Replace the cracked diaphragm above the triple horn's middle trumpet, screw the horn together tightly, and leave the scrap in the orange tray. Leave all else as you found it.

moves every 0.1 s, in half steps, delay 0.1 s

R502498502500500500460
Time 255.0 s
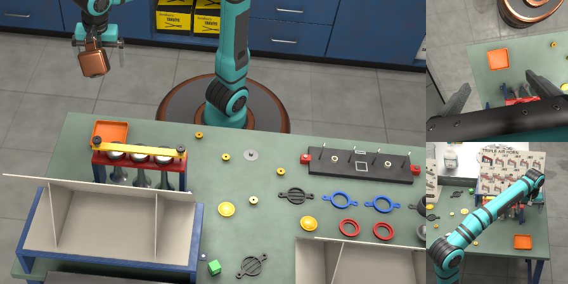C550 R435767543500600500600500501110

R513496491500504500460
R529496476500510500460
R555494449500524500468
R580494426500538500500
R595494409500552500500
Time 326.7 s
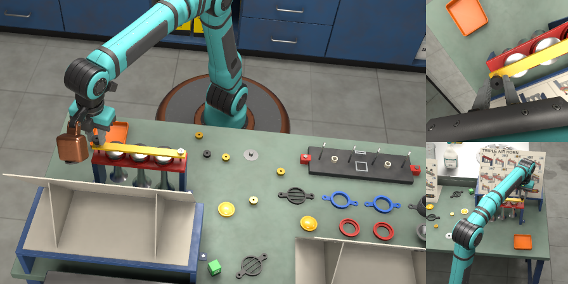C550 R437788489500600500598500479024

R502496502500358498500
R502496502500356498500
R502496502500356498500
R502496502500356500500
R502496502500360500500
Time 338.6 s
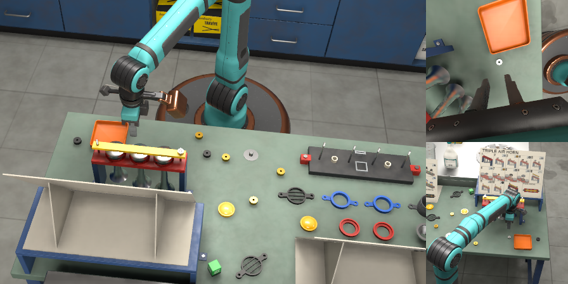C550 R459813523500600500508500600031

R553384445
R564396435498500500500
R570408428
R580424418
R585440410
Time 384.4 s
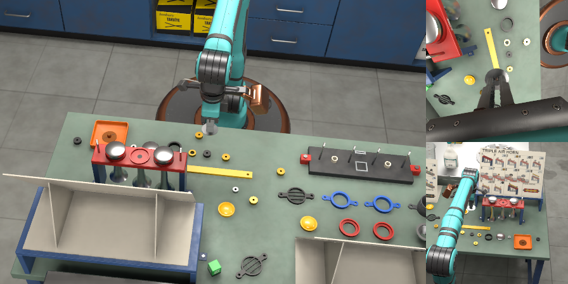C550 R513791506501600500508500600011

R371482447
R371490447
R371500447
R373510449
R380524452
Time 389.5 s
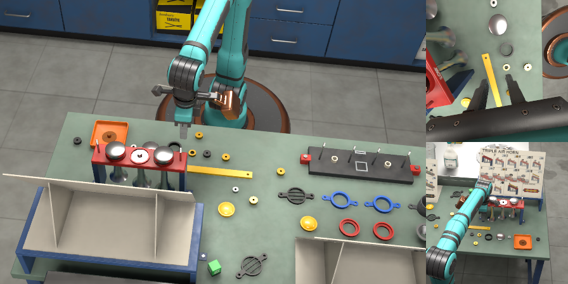C550 R498808516500600500508501600035

R532612530
R521606521
R511586513
R506564508
R504536504
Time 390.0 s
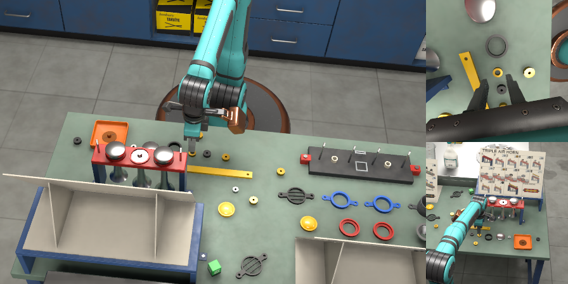C550 R503830522500600500508500600035

hold
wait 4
R498498502
R498498500
hold
hold
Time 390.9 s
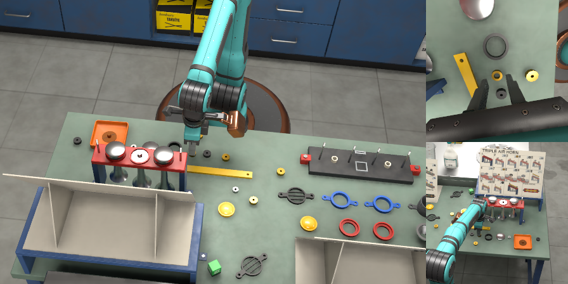C550 R503834522500600500508500600035

hold
hold
R500508502
R500518504
R500526504
R500526502
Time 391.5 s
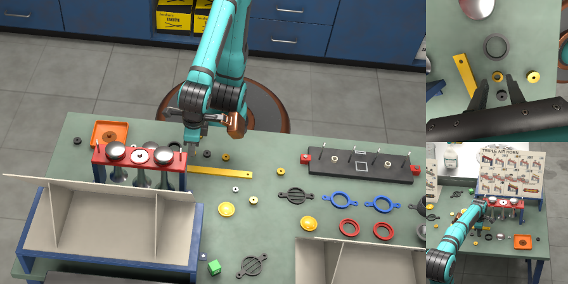C550 R503836522500600500508500600035

R502522502
R502514502
R502506502
R500500502
hold
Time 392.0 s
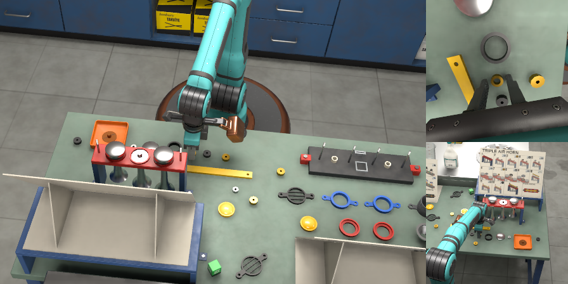C550 R503839522500600500508500600035

R500498502500500500481
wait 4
R500498502500500500493
hold
hold
R500472500
R498444498
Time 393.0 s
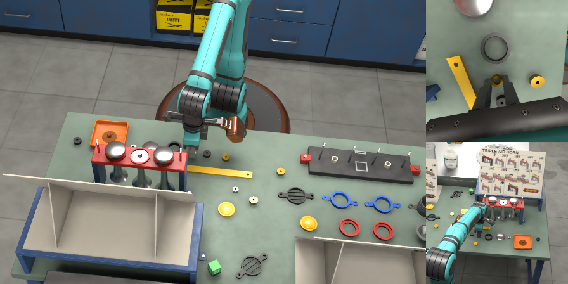C550 R503839522500600500508500600023

R494406494
R487382489
R475368477
R464364468
R450372453
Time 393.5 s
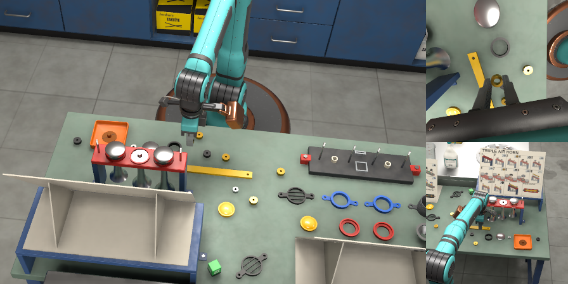C550 R501819519500600499508501600023

R439382445
R426398432
R416412423
R406430415
R403448409
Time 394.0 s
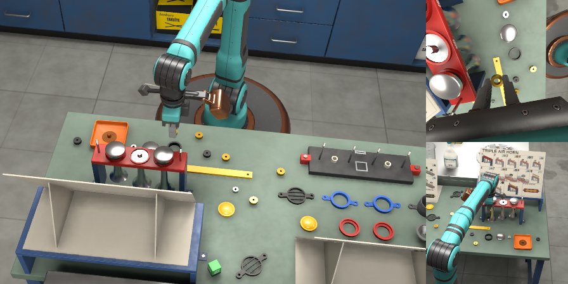C550 R487797506501600500508500600023

R401470409500502502500
R407488413
R426506432
R448516453
R473514477
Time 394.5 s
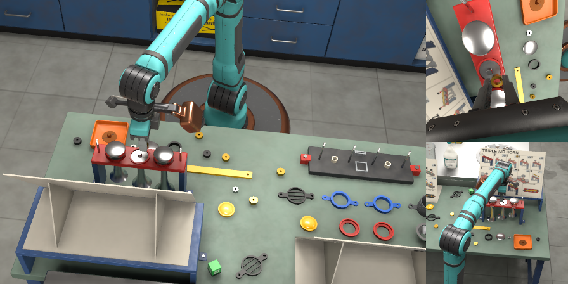C550 R468793489501600500509500600023

hold
hold
R502500500
hold
hold
hold
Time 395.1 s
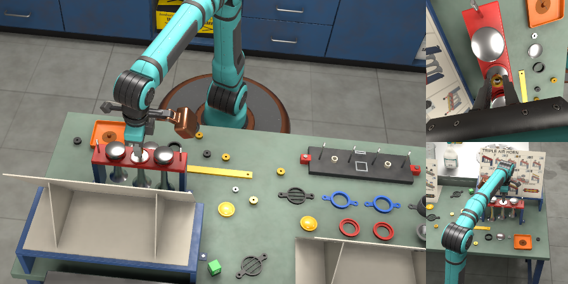C550 R466794486500600500509500600023

hold
R504496502
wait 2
R502498502
R502502502
R502504502
R502508502
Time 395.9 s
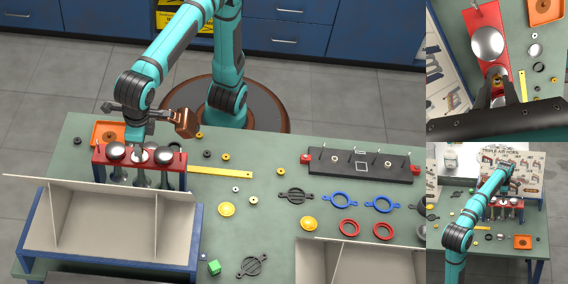C550 R466794486500600500509500600023

R502508502
R502510502
R502510502
R502510502
R502508502
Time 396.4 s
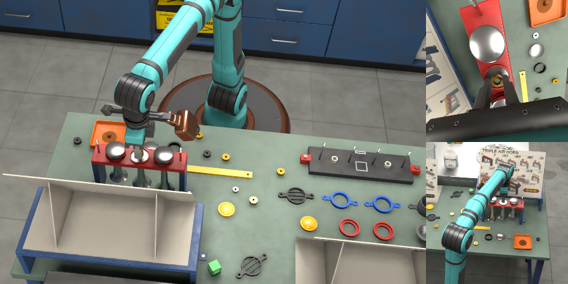C550 R466797486500600500509500600023

R502508502
R502506502
R502504502
hold
hold
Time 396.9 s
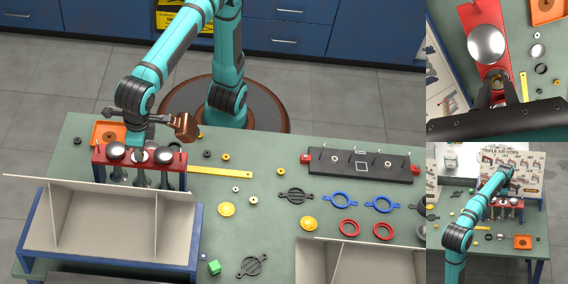C550 R466799486500600500509500600023

R502498502500500500513
hold
hold
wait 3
R507482510
R515468523500500500526
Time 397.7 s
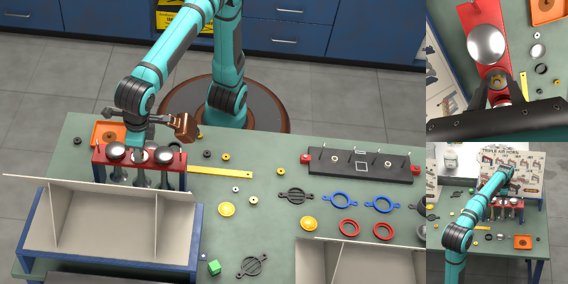C550 R466799486500600500509500600036

R531462552
R546470579
R559490601
R564510610
R564536610
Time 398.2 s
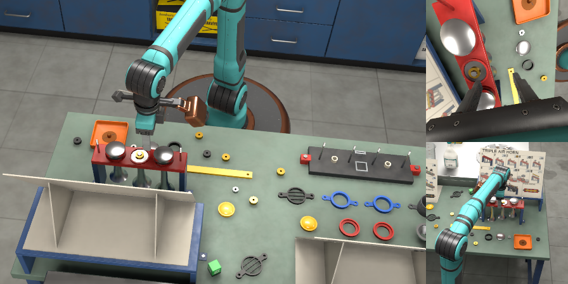C550 R474795499500600500509500600062

R560554605
R555574595
R548588585500500500500
R540602568
R531610556
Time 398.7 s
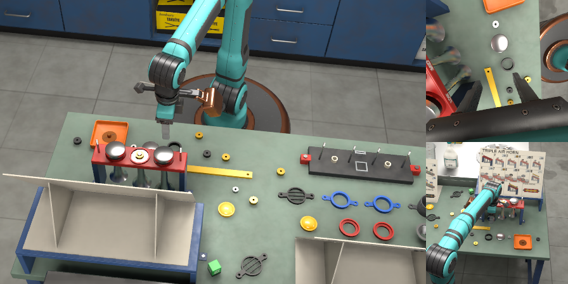C550 R485808519500600500509500600062

R524612539
R515606527
R509588515
R506566508
R504536504
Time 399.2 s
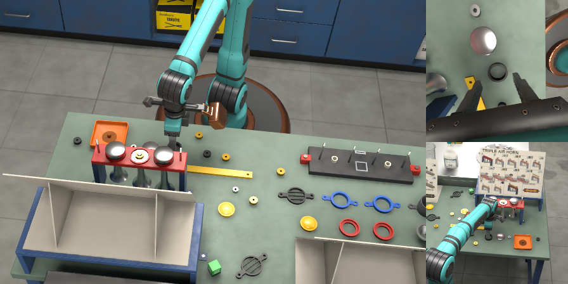C550 R489830526500600500509500600062

hold
R500502502
R500498502
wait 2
R500506502
R500516502
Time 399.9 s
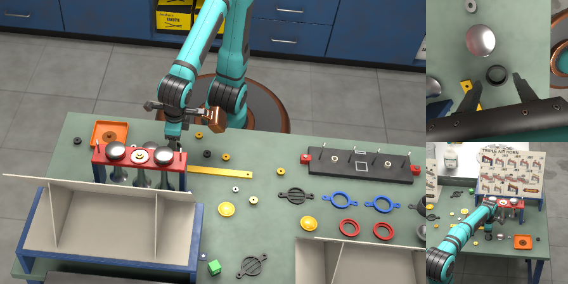C550 R489834526500600500509500600062

R500524502
R500526502
R500520502
R502514502
R502506502
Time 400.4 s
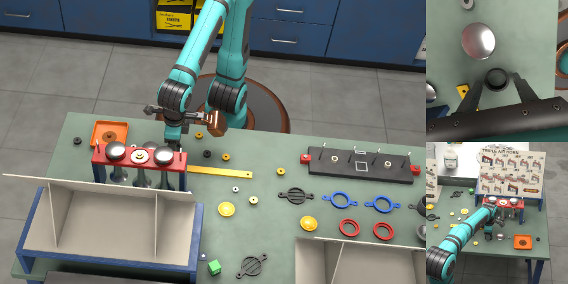C550 R489838526500600500509500600062

R502502502
hold
R500498502500498500479
hold
hold
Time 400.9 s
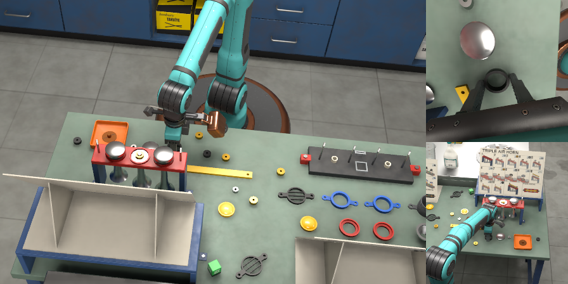C550 R489839526500600500508500600047

hold
hold
R502498500500500500493
hold
R500498502500500500504
R500498502
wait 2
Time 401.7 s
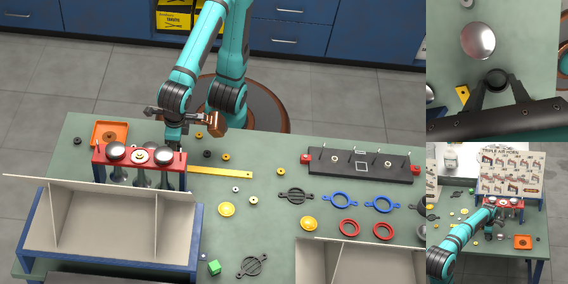C550 R489839526500600500508500600047

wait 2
R500476502
R500452500
R498416496
R496392492
R489374481
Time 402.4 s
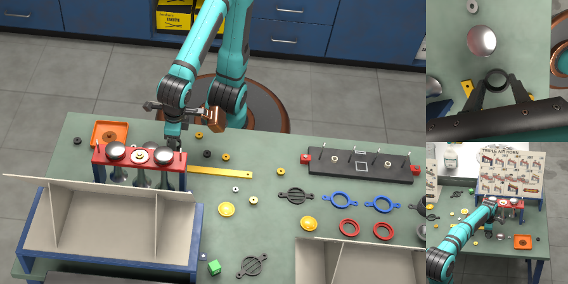C550 R488831526500600500508500600047

R483370473
R478374461
R473380450
R465390438
R456400426
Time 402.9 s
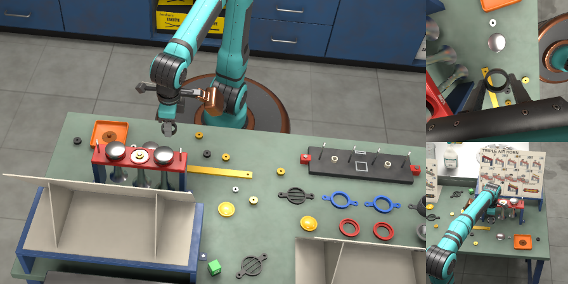C550 R484805518500600500508500600047

R449416413
R443430403
R440452395
R440472393
R445500405
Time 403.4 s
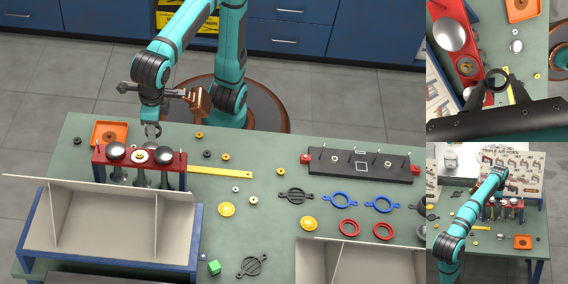C550 R474790499500600500508500600047

R456522422
R472536452
R487538477
R498526496
hold
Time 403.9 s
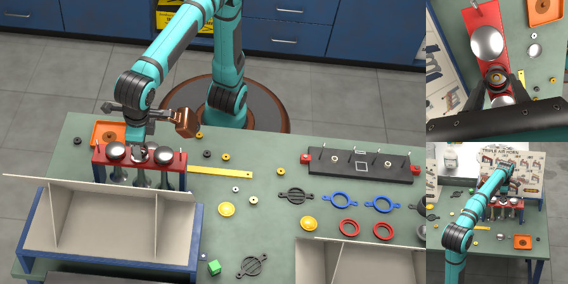C550 R466795487500600500508500600047

hold
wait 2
R502500500
hold
R502504502
R502506502
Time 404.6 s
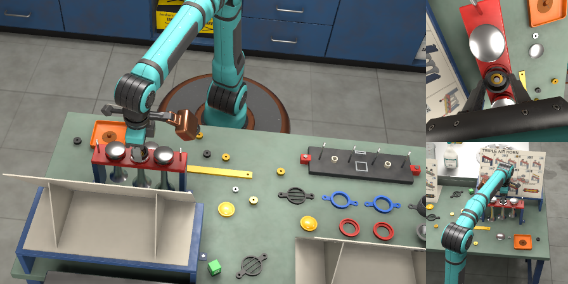C550 R466797486500600500508500600047

R502508502
R502508502
R502508502
hold
hold
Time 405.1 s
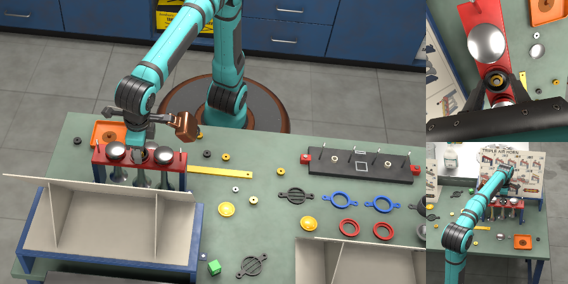C550 R466799486500600500508500600047

hold
R502498502500502500515
hold
hold
hold
hold
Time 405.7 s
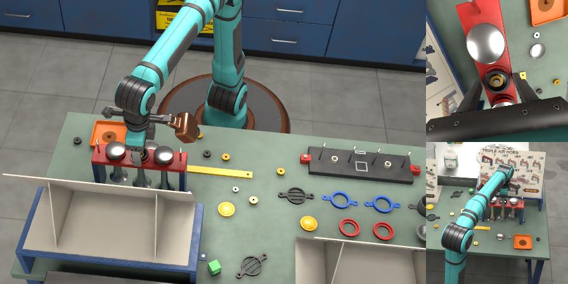C550 R466799486500600500509500600062

hold
R502480504
R503464510
R504456534
R509460565500500500509
R511482597
R512506617
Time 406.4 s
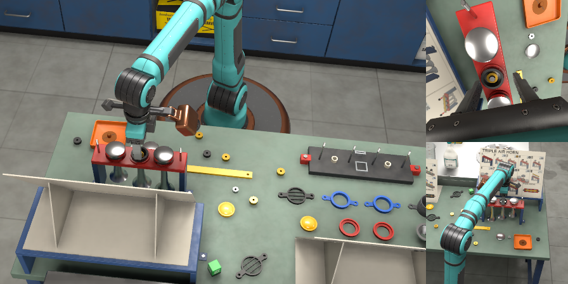C550 R467794490500600500509500600071

R512536621
R512560615
R513582601
R509598585
R508610567
